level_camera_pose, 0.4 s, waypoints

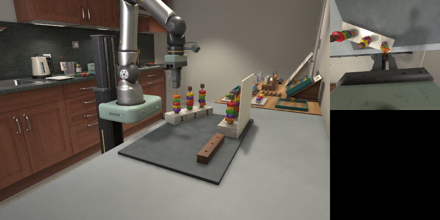R 45 143 859, 0 100 0, -51 0 -86, 17. Base. Camera 314, 0 28 96, 100 2 0
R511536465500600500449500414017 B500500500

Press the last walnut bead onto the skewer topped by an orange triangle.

R511539465501600500449500414000
